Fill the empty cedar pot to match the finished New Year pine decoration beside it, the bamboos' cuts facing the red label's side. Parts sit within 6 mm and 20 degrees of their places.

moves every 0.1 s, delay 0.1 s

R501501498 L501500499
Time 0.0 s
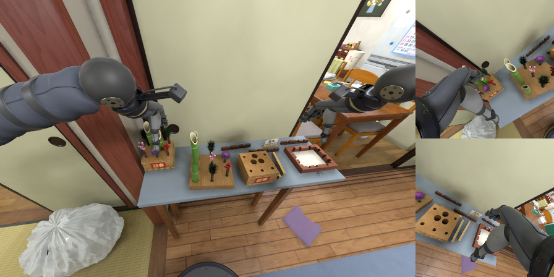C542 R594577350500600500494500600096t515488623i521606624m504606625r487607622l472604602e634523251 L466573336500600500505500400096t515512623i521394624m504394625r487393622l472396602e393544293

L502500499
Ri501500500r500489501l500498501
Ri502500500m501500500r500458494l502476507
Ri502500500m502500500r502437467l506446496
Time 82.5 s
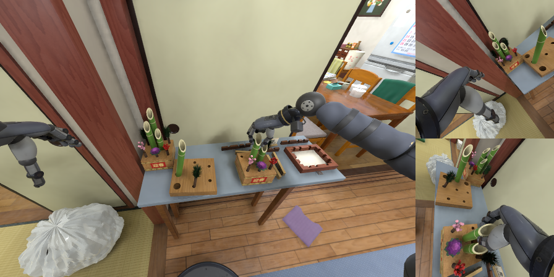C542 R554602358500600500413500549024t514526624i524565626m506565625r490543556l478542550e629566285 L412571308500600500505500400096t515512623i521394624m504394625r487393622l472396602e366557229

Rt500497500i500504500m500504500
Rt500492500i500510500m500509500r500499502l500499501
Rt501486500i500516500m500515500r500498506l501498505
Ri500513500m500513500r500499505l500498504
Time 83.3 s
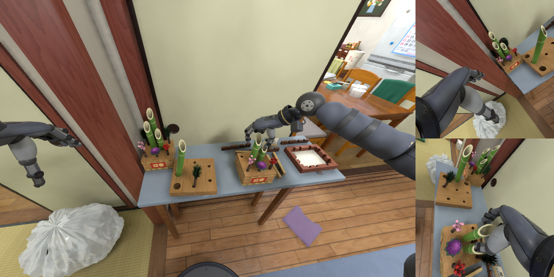C542 R554602358500600500413500549056t515511624i524582626m506582625r490541562l479539558e629566286 L412571308500600500505500400096t515512623i521394624m504394625r487393622l472396602e366557229

R501495499r499500502
R501487499l500500501
R499475498500501500500r500500502
R494465497500504500500e490483515
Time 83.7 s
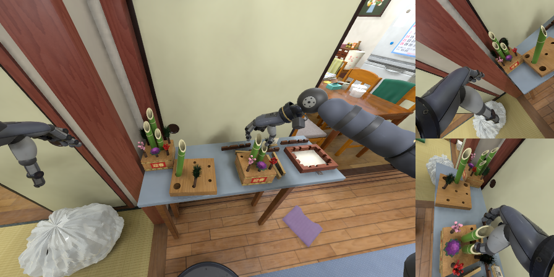C542 R554596358500600500413500550056t515511624i524582626m506582625r490541564l478539560e628564286 L411571308500600500505500400096t515512623i521394624m504394625r487393622l472396602e366557229

R478472492498511500500
R458489485496520499500r500499501
R446503481495526499500
R444509481495528500500
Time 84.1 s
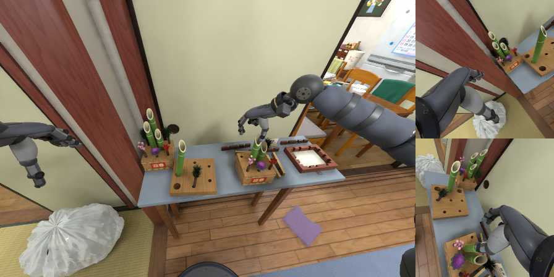C542 R541589354501600496426503567056t515511624i524582626m506582625r490540566l479539560e625560291 L411571308500600500505500400096t515512623i521394624m504394625r487393622l472396602e366557229

R444512481495528502500e457489540
R445514481495527502500
R447516481495527502500
R448519481495527503500
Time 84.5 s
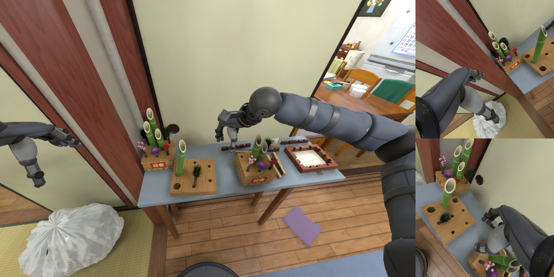C542 R513594345495599489463509592056t515511624i524582626m506582625r490540566l479539560e607557307 L412571308500600500505500400096t515512623i521394624m504394625r487393622l472396602e366557229

R454522483496524503500
R461525486497521502500
R473523490498515502500
R486520493499508502500
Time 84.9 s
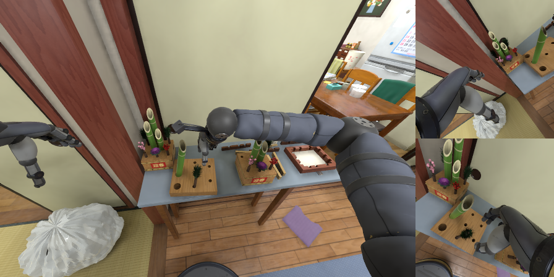C542 R496604339489598486492513599056t515511624i524582626m506582625r490540566l479539560e588560317 L412571308500600500505500400096t515512623i521394624m504394625r487393622l472396602e367557229

R496513496
R501505498500501500500
hold
hold
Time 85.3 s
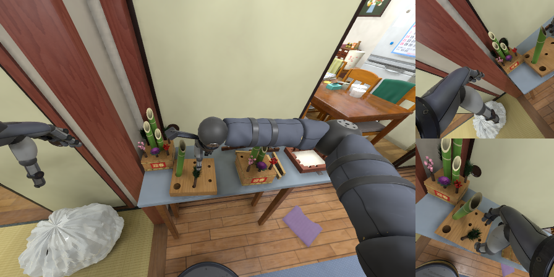C542 R494607338487598487495513599056t515511624i524582626m506582625r490540566l479539560e586562317 L412571308500600500505500400096t515512623i521394624m504394625r487393622l472396602e366557229

hold
hold
R501501500
R501501500
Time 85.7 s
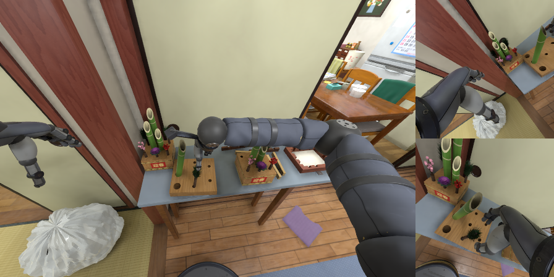C542 R494607338488598486495513599056t515511624i524582626m506582625r490540566l479539560e586562317 L412571308500600500505500400096t515512623i521394624m504394625r487393622l472396602e366557229

hold
hold
R500508497t500502500i500499500m500498500e486498504
R499516496t500505500i500495500m500495500 Le500501497
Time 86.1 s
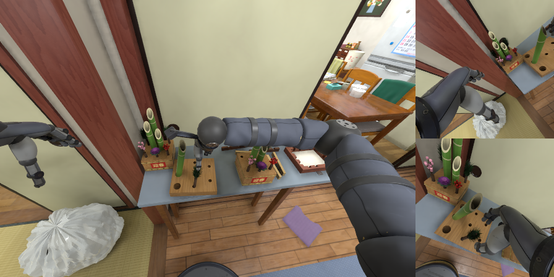C542 R494608338488598486495513599056t515511624i524582626m506582625r490540566l479539560e585561318 L412570308500600500505500400096t515512623i521394624m504394625r487393622l472396602e366557229

R498521495t500505500m500495500
R498523495t500505500i500495500m500495500
R499520496t500504500i500494500m500495500
R500512498501500500500t500504500m500495500
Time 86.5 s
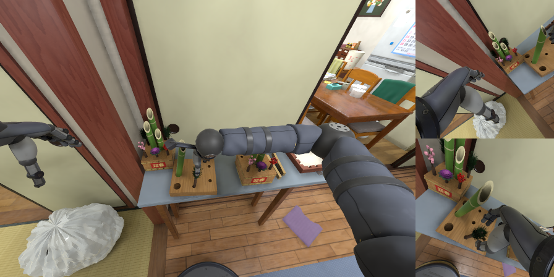C542 R492617337488598486494513599044t515517624i524576626m506576626r490540566l479539560e584566318 L412571308500600500505500400096t515512623i521394624m504394625r487393622l472396602e366557229

Rt500499500i500494500m501500500
R501503498i500494500m500501500
Rt500504499i500498499m500497499
Rt500510499m500495499r500500497l501500497
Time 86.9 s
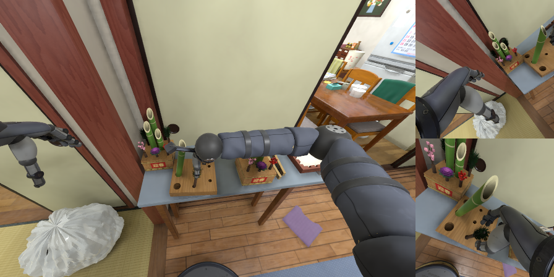C542 R492618337488598487494512599043t515515624i524571626m506575625r490540566l479539560e584567318 L412571308500600500505500400096t515512623i521394624m504394625r487393622l472396602e366557229

hold
R502500500i499498500r500500497
R503495500t501506499i499496500r500500497l500500497
R503489501r500500497
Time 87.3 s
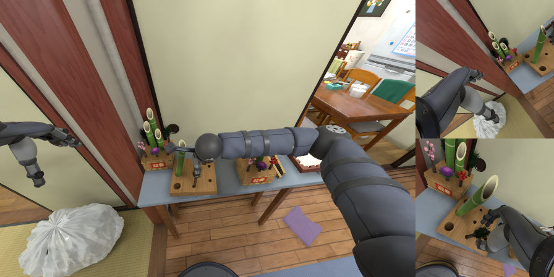C542 R492617337488598487494512599040t515519624i524572625m507574625r490540562l479539556e584566318 L412571308500600500505500400096t515512623i521394624m504394625r487393622l472396602e366557229

R503483501
R504481502r500501498l500501498
R505481502
R508481503500500499500
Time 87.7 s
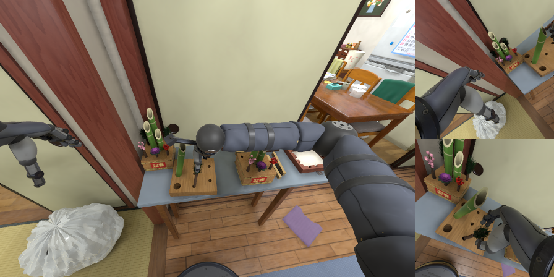C542 R493609338488598487495512599038t515519624i524572625m507573625r490541559l479540554e585563318 L412571308500600500505500400096t515512623i521394624m504394625r487393622l472396602e366557229

R519479508501499499500r499501499l500501499
R532476515502497498500t500506499i500496499m500496499
R543478521503497498500
R549481525504496497500e526487488
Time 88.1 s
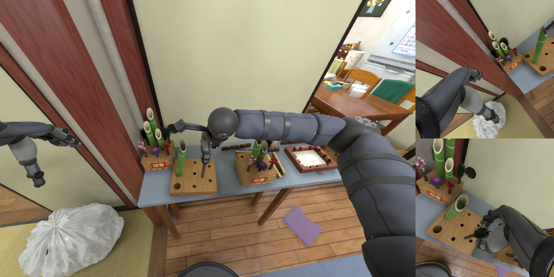C542 R506600344491599489492510599038t515519624i524571625m507572625r490541558l478541553e596558314 L412571308500600500505500400096t515512623i521394624m504394625r487393622l472396602e367557229

R552485526504496497500e529490485
R553488526504496497500e526491484
R553491527504497497500
R552494527504497497500
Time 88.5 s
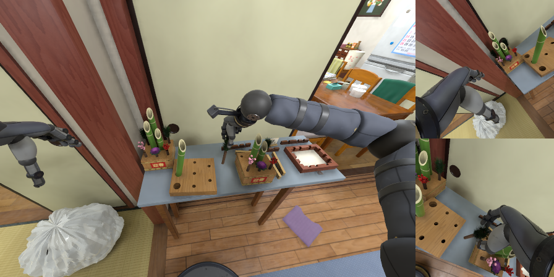C542 R528593357496600495487504599037t515519624i524570625m507572625r490541558l478541553e612555304 L411570308500600500505500400096t515512623i521394624m504394625r487393622l472396602e366557229

R548499525504497497500
R541504521504497497500
R526508512
R511511504
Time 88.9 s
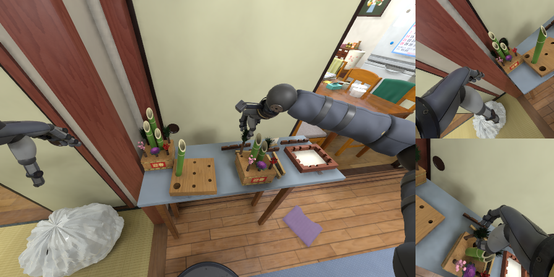C542 R544594366500600499483500598037t515519624i524570625m507572625r490541558l478541553e620557297 L411570309500600500505500400096t515512623i521394624m504394625r487393622l472396602e366557229

R503510500
R501507499501500500500
R501504499
R502502499
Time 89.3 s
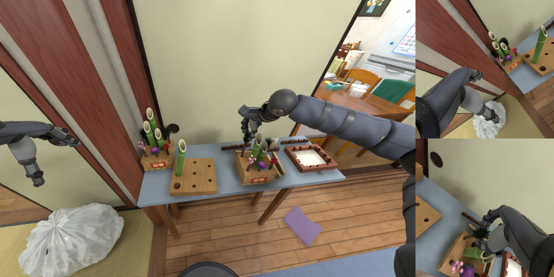C542 R545597366500600500483500598037t515519624i524570625m507572625r490541558l478541553e621558296 L411570308500600500505500400096t515512623i521394624m504394625r487393622l472396602e366557229

hold
hold
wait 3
R501501498
hold
